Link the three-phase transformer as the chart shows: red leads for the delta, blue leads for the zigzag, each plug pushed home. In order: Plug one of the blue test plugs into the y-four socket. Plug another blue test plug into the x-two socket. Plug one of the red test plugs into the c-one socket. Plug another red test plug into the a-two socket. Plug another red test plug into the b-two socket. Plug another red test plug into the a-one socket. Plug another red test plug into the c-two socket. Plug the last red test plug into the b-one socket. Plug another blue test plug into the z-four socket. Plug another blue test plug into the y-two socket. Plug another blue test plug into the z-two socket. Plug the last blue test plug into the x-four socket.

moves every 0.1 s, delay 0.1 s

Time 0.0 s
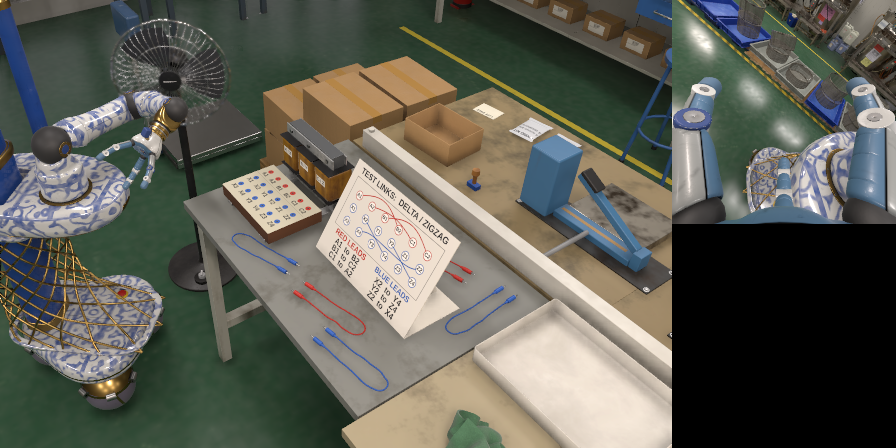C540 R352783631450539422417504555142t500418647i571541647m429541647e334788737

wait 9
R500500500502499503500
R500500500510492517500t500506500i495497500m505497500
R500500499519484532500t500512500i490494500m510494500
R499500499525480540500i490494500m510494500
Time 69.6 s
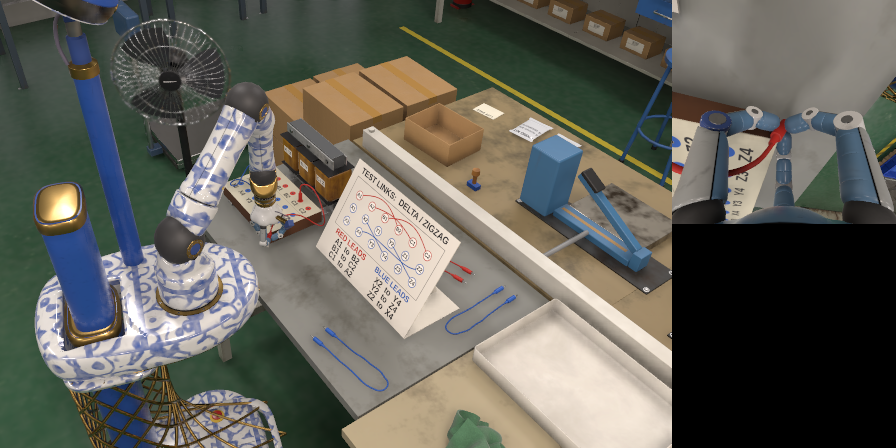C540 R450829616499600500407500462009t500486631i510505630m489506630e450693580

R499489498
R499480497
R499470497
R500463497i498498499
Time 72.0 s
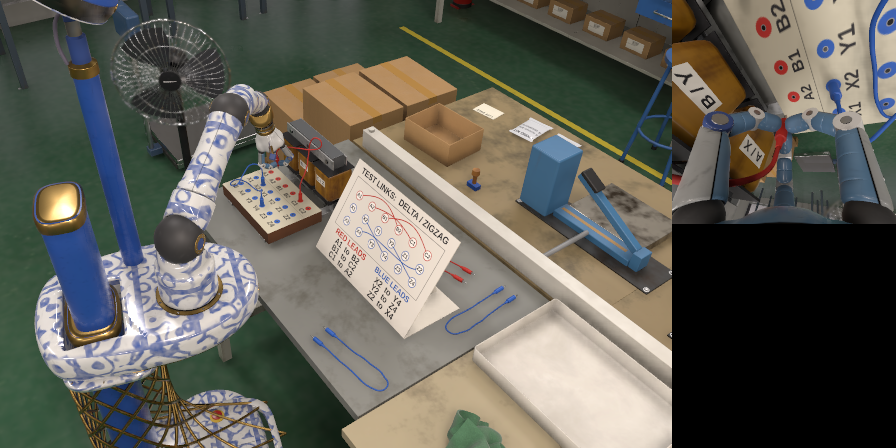C540 R453812685518597515406512533007t500488632i509505631m489507632e436714603

R500506500
hold
hold
hold
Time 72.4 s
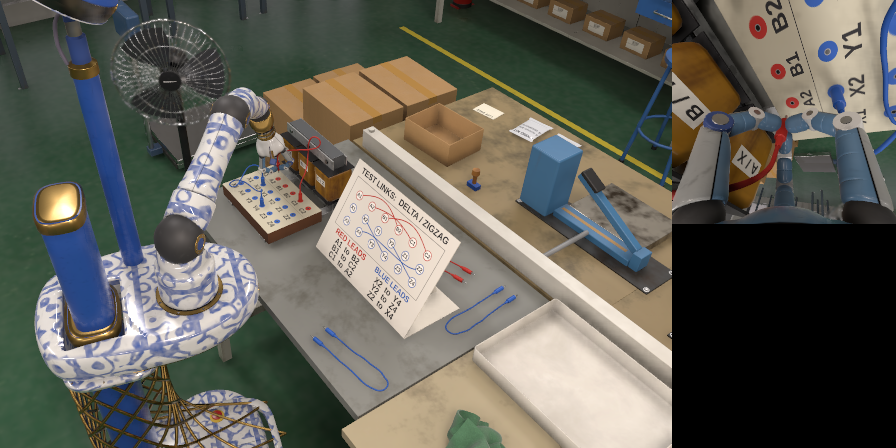C540 R453815685518597516406512533008t500488632i509505631m489507632e436715604

hold
R500503498497500502500
R500507497493500504500
R500510497491500505500
R500511498490500506500
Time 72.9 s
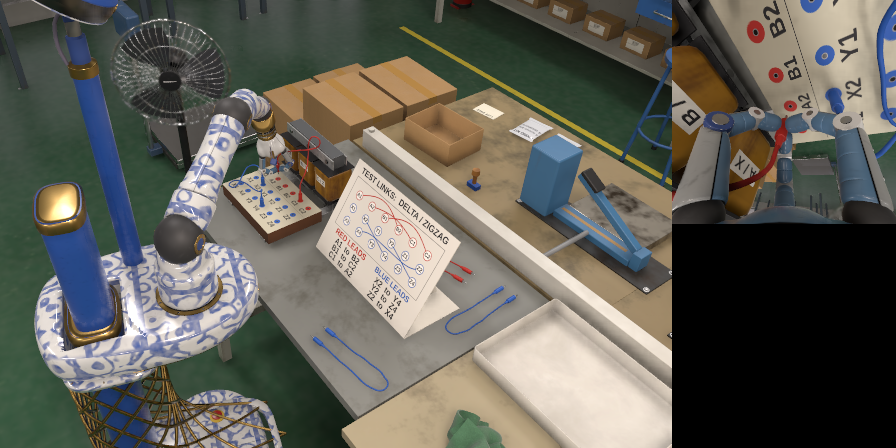C540 R453817684515598511406510533008t500488632i509505631m489507632e438718605

R499510498493500506500
R499509499497500506500t500504498i497498499m505496497
R499506499499500506500t500503498i498499499m504497497
R500504500499501506500t500504498i497498498m505496497
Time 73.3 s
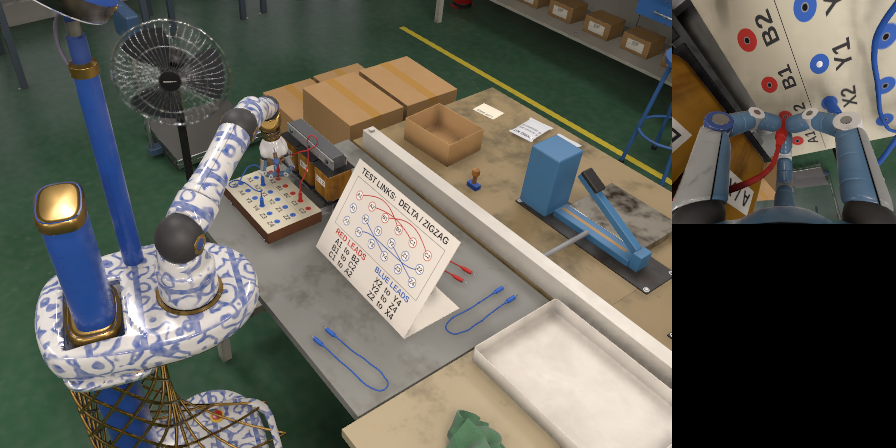C540 R452820684506600501405505532007t500488632i509505631m489507632e440727607

hold
R499502500500500502500t500504498i496498497m506495496
hold
R500502499500500500500i496498498
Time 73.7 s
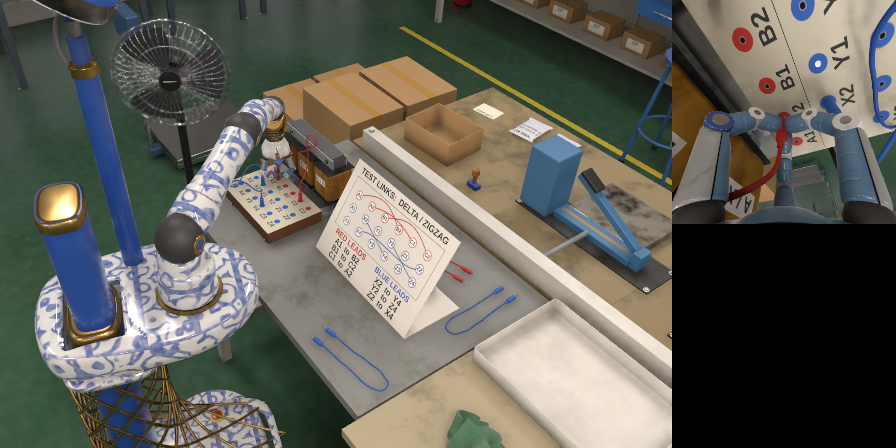C540 R452821684500600501405500532007t500488632i509505631m489507632e442729607

hold
hold
R499502500t500506497i494497496m509494495
Rt500511493i488493490m515491488
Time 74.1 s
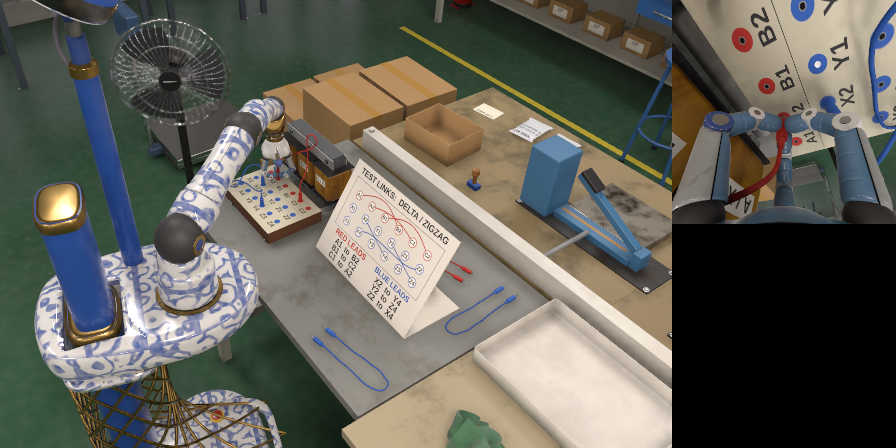C540 R452821683500600501405500532007t500488632i508505631m489507632e442729607

R498503500t500516488i482489482m521487480
R499506500i481489482m522487480
R499508500t500516488
R499509500
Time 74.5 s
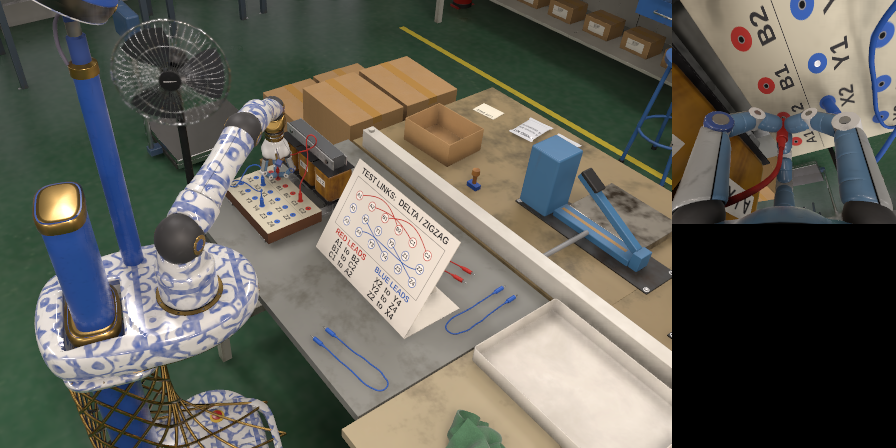C540 R452821684500600501405500532006t500489631i508505631m489507632e442730607

R499509500
R499511500
R499512500
R499512500
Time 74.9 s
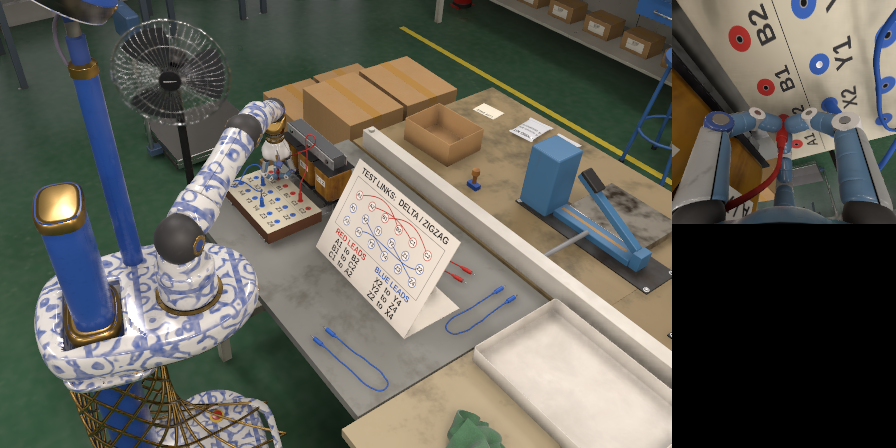C540 R452823684500600501405499532006t500489631i509505630m489507632e442731608

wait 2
R499507500t500515489i482490484m520487481
R499506500t500507495i491495492m512492490
R499504500t500495500i504502500m499500498
R499500500t500490501i510506502m492504500
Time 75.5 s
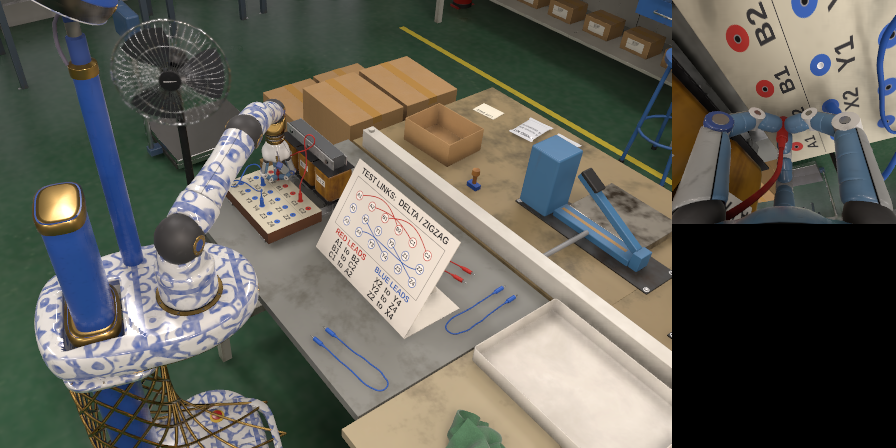C540 R452824684500600501405499532007t500489631i509505630m489507632e442731608

R499495500t500488502i512507503m491505501
R499487500i512508503m491504502
R498478500t500497500i509508502m496502501
R499471500i506506501m499500500
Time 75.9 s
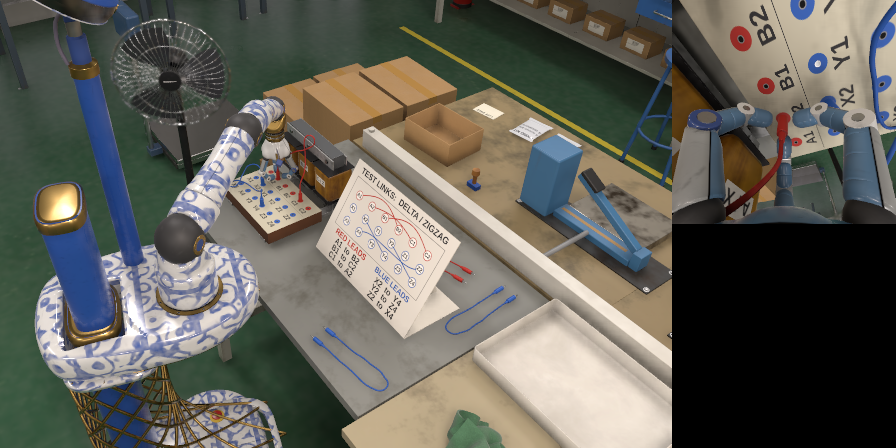C540 R452820684500600501405500532029t500477633i520510632m481511632e442730607

R500464500t500501500i503505501
R500458500
R500454500i498499500
R501452499500501500500i496496499m501500500
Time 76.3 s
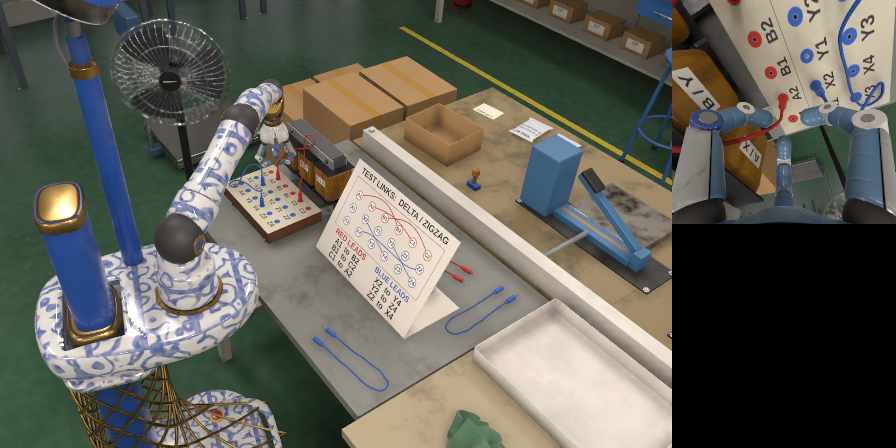C540 R452805684500600501405500532032t500478632i523515633m480511632e441722605

R505453495502503499500
R509454489505507498500
R518456481510513497500
R526459472515519495500
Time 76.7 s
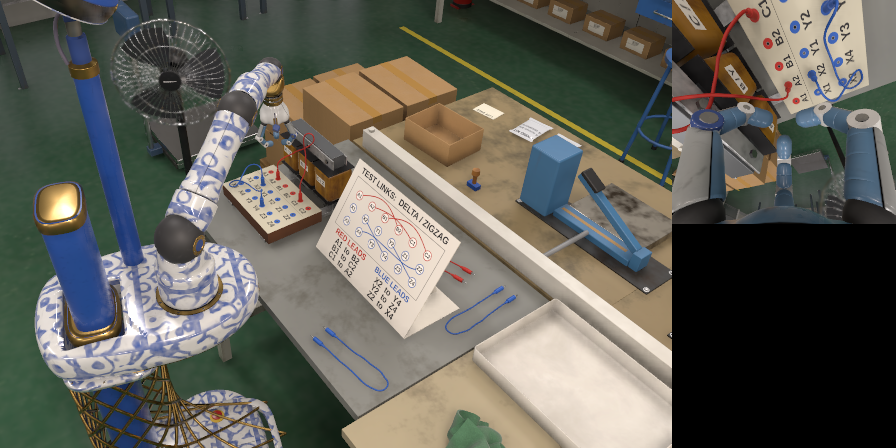C540 R454786681503600506408500538029t500478633i520511632m481511632e441710599

R533462464519523494500i499500500
R536464459521526495500
R539468457521528497500
R540472457519528498500
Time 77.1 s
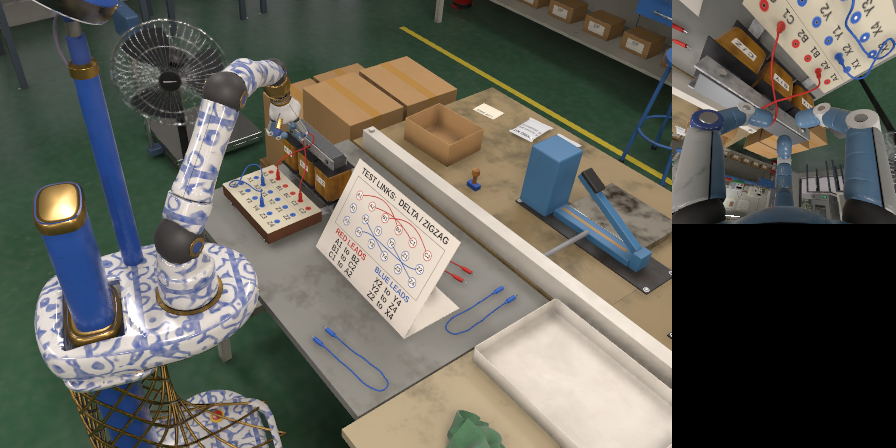C540 R469770667517594530426492567028t500478633i519511632m481511632e439685577

R541474457517528499500
R541476457516528501500
R543478456513528503500
R544480456510528505500
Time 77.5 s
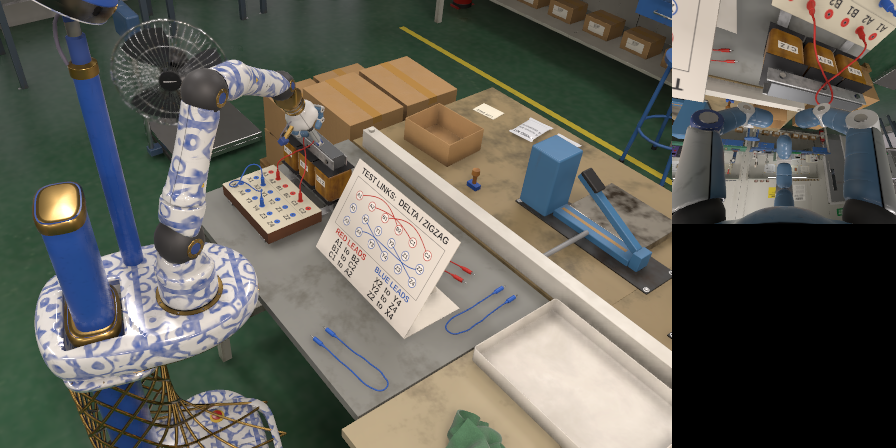C540 R486759650533584543458473586028t500478633i519511632m481511632e432674558

R545483456507529508500
R544486456504529511500
R545489456502529514500
R546492457500529515500
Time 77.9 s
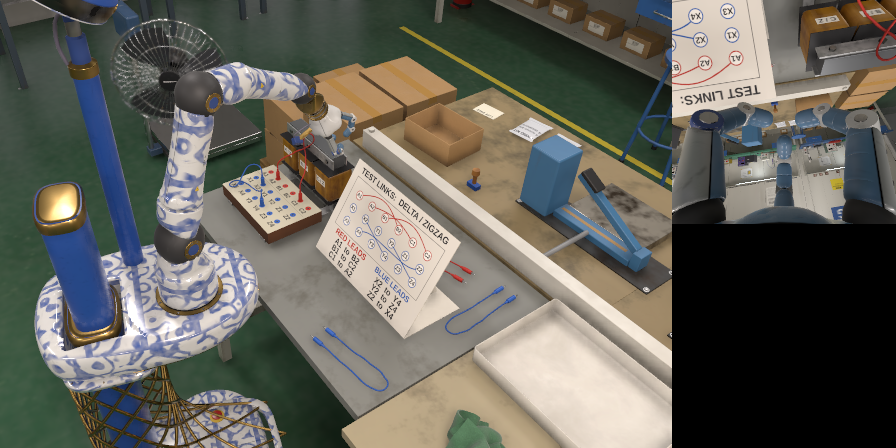C540 R504752631538585536500462592028t500478633i519511632m481511632e431671550

R542495461499527515500
R536498466499524514500
R526500475499517510500
R517500484498511507500
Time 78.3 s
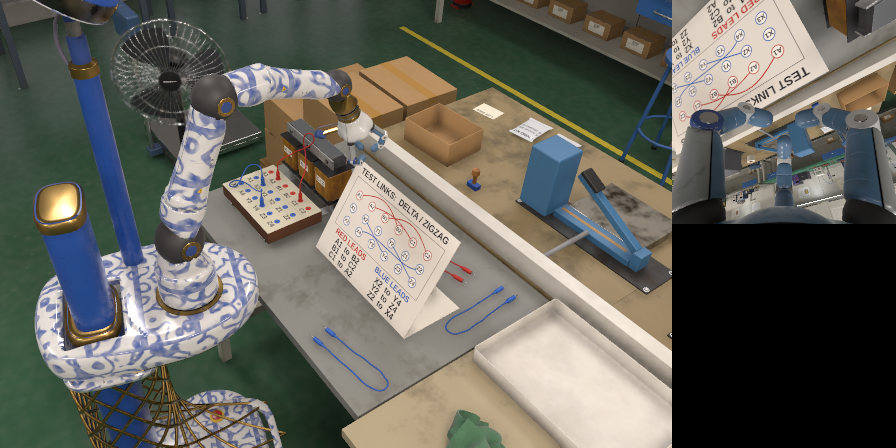C540 R522751614529593522543467584028t500478633i519511632m481511632e440674552

R507500493
R502500498500502501500
hold
hold
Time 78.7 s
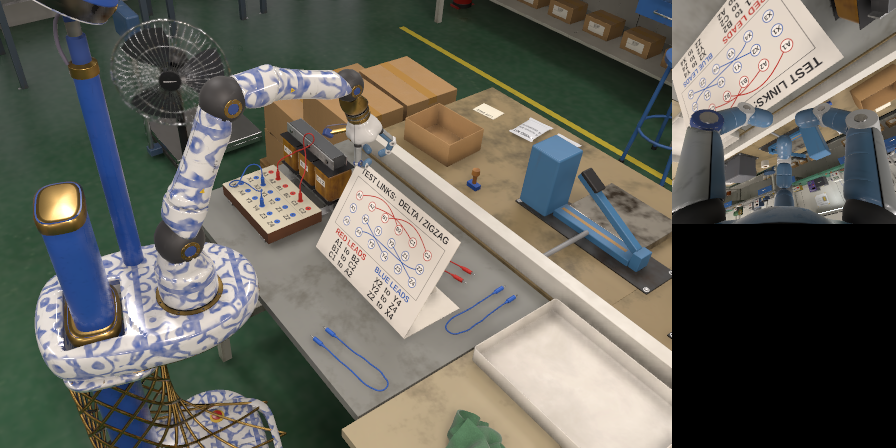C540 R523751612527594519548469582028t500478633i519511632m481511632e442675553

B500501500
B505507500
B515518500
B526530500
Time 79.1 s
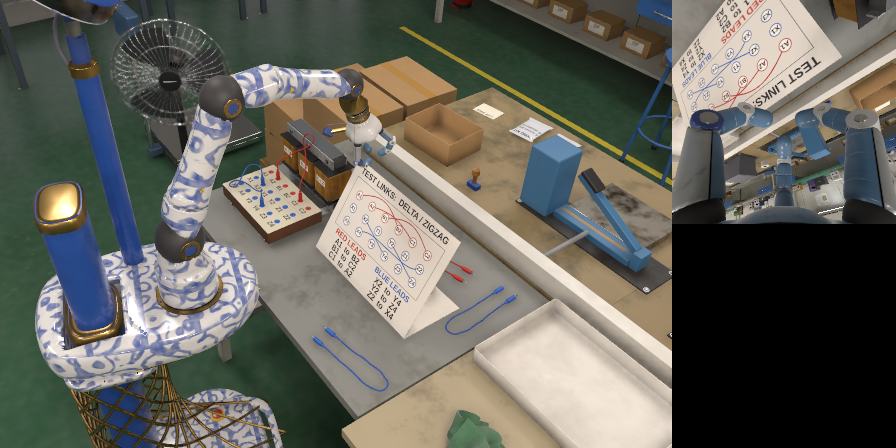C540 R524751615528594520548469582028t500478633i519511632m481511632e443675556

B532538500
B536542500
B536542500
B532537500
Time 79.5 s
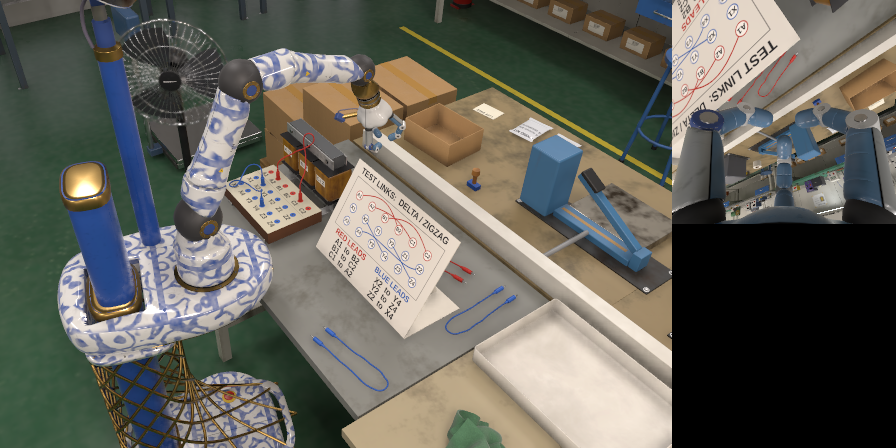C540 R533751636527594519548469582028t500478633i519511632m481511632e452675576

B523528500
B513516500
hold
hold
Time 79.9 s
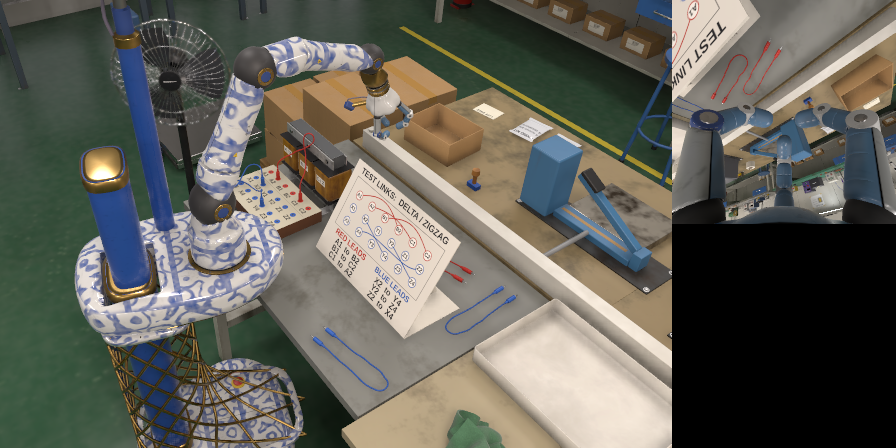C540 R537751645527594519548469582028t500478633i519511632m481511632e456675586

hold
hold
R502504501498501502500
R504510502496501505500
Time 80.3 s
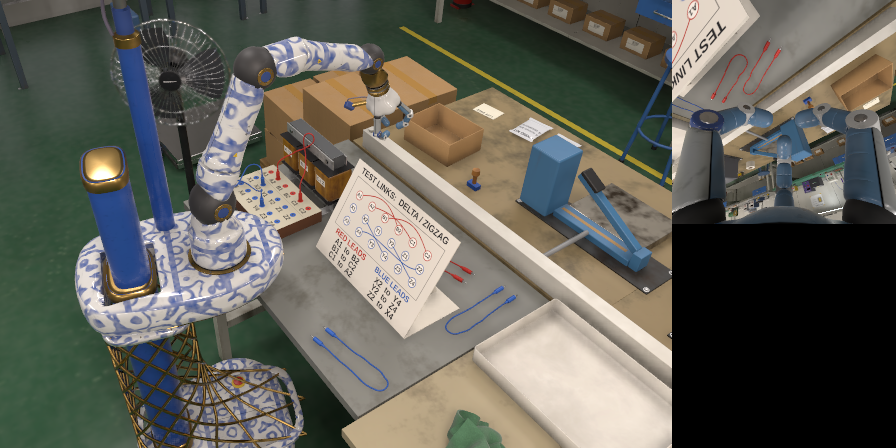C540 R537752645527595518549470582028t500478633i519511632m481511632e457675586

R508520506493502510500
R511529508489503514500
R513538509487504516500
R513545509487504516500
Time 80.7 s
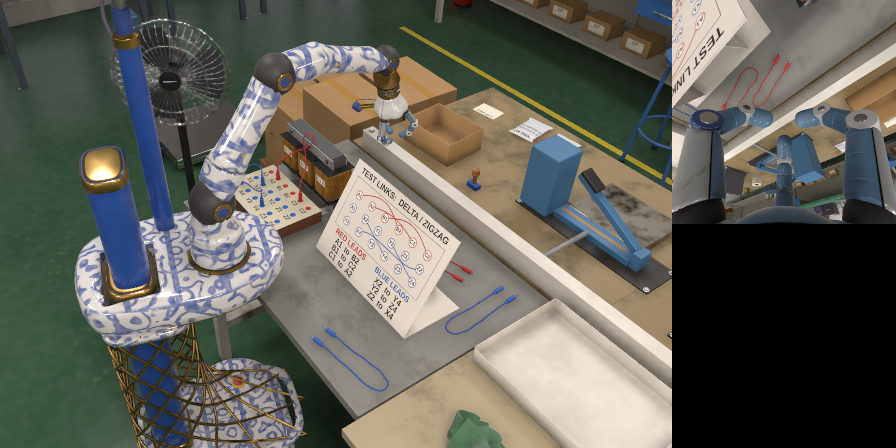C540 R540760647512599507555488583028t500478633i519511632m481511632e466682593

R510550507490503513500
R507554504493502509500
R503555502
R501556501499500501500
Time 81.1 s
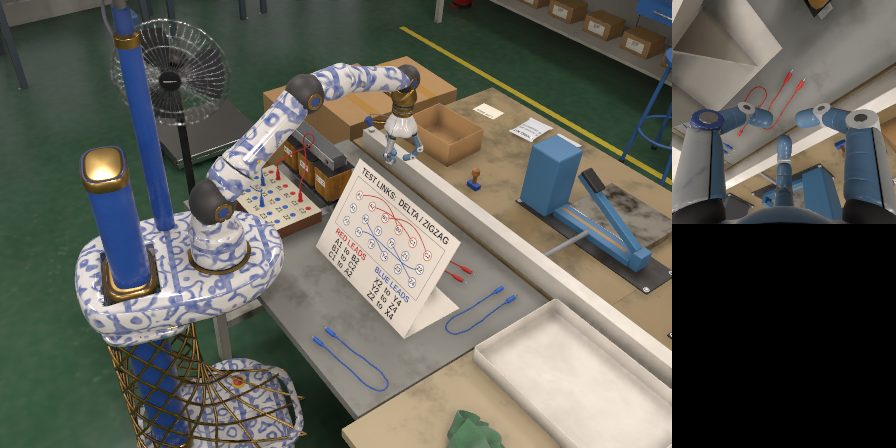C540 R544782649495600493559509581028t500478633i519511632m481511632e482701605

R500557500
R500558499
R501555500
R500552500
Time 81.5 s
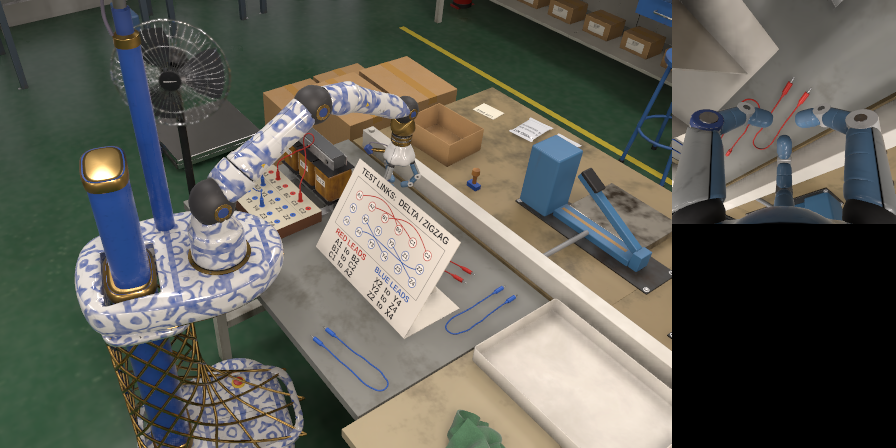C540 R544806649494600493559510581028t500478633i519511632m481511632e486711609

R500547500
R500541500
R500532500
R500524500
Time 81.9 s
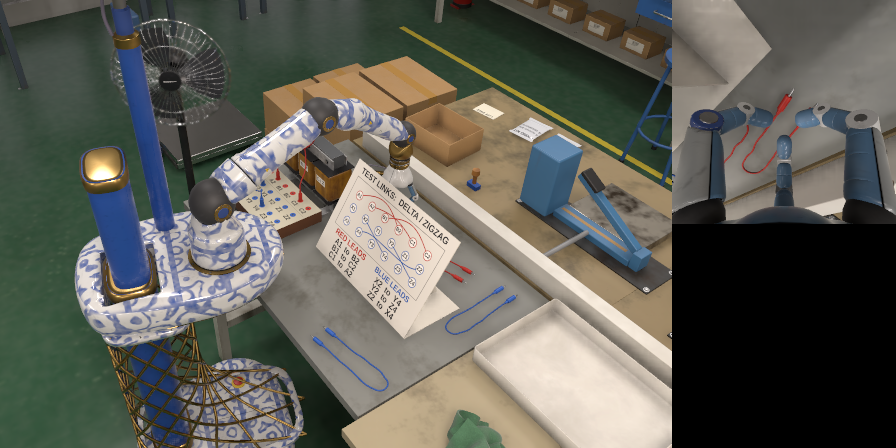C540 R544825649494600493559509580028t500478633i519511632m481511632e490721611

R500515500
R500509500
R500504500
hold
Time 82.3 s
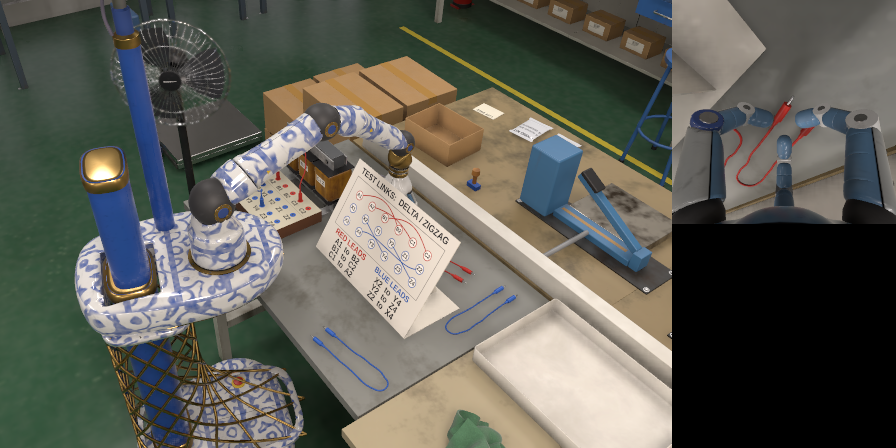C540 R543831649494600493559509580028t500478633i519511632m481511632e491725612

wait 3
R501503499502500501500
R501507499504500502500
R501512499504500502500
R500514499503500502500
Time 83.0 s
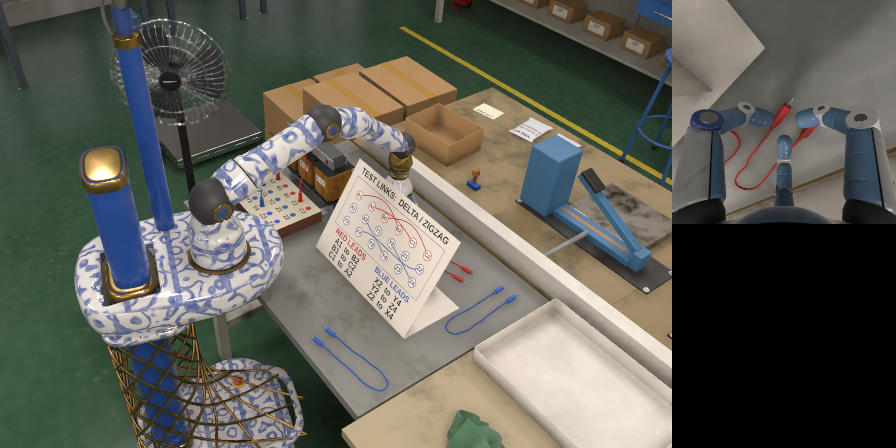C540 R544832649493600496559507581028t500478633i519511632m481511632e493726611

R500513500502500501500
R500509500
R500504500
hold
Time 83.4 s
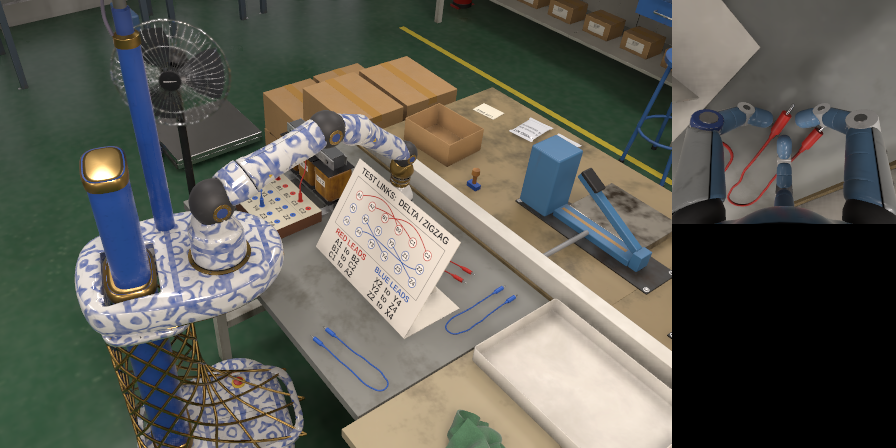C540 R544837649492600499559506581028t500478633i519511632m481511632e494729610

hold
Rt500505500i496497500m504497500
R499500500t500510500i491495500m509495500
Rt500502499i498498499m502498499
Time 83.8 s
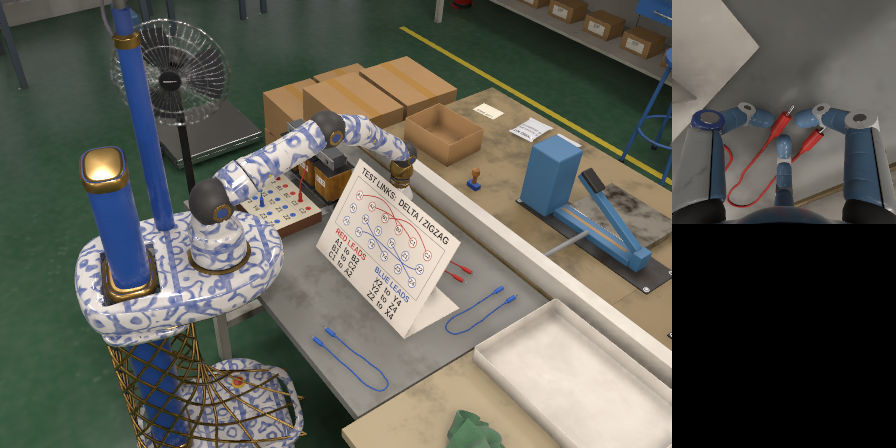C540 R544838649492600499559506581020t500482633i516509633m484509632e494729610

Rt500499500i499499500m501499500
Rt500498500m503498500
Rt500502499i497498499m503498499
Rt500505498i494497497m505497497
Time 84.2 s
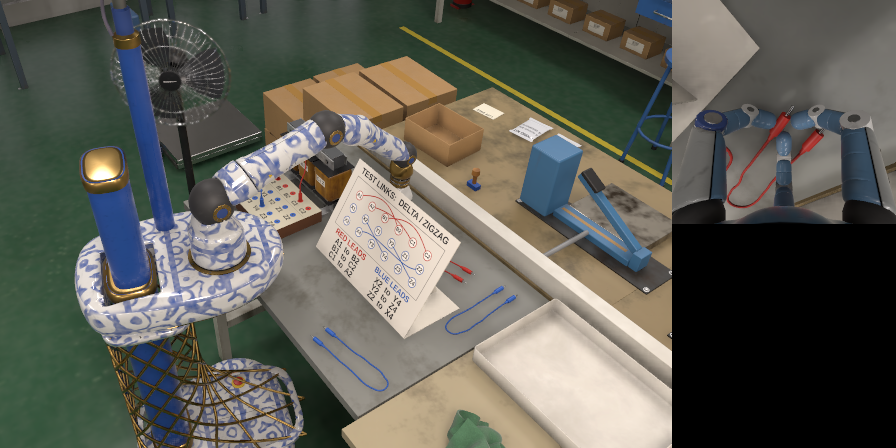C540 R544838649492600499559506581018t500482633i515508632m487508632e494729610

Rt500504500i496498500m502499500
Rt500500501i500500501m500500501
Rt500501499i498498499m502498499
Rt500503498i496497497m504497497
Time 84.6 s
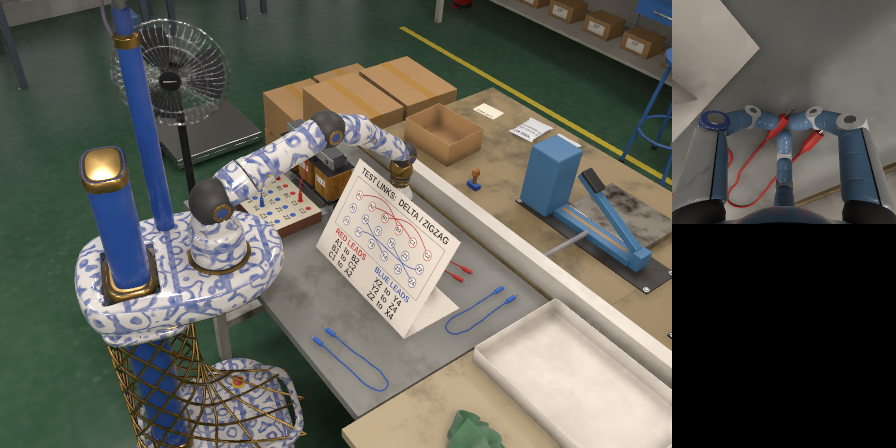C540 R544837649492600499559506581013t500484633i512508633m489507632e494729610

hold
Rt500505498i495497497m504496498
Rm503496498
Rt500505497i496496497
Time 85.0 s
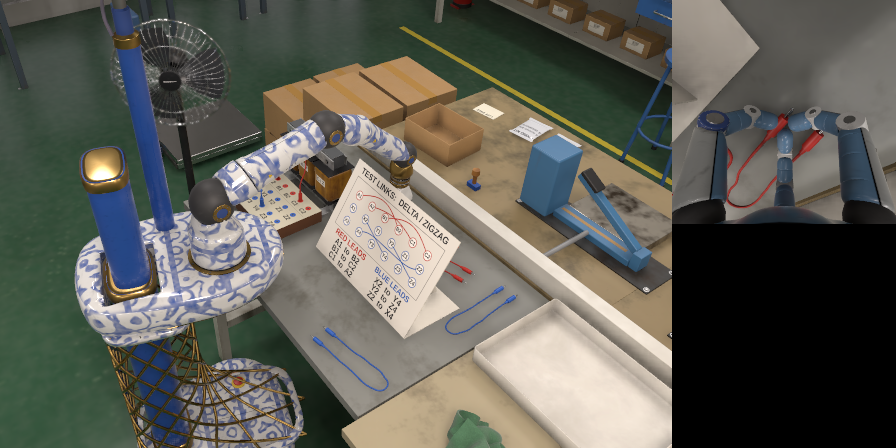C540 R544838649492600499559506581011t500484633i511507632m491507631e494729610

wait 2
Rm502495498
hold
R500501500
hold
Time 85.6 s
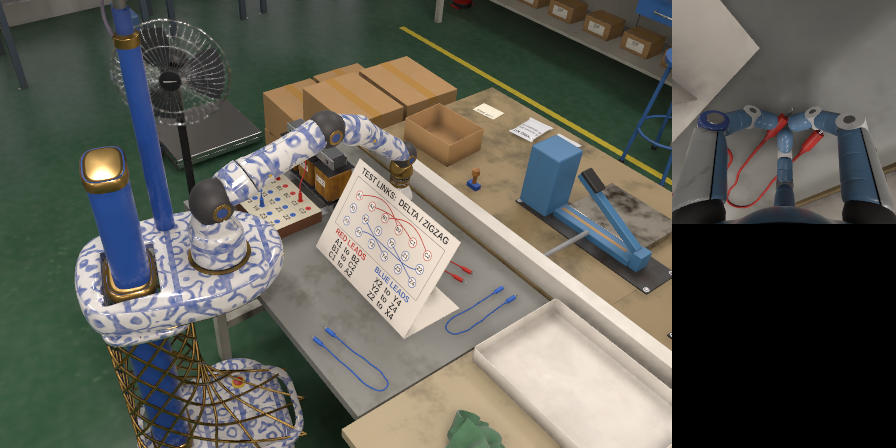C540 R544838649492600499559506581011t500484633i512507632m491507631e494729610

R500502500
R500503499
hold
hold
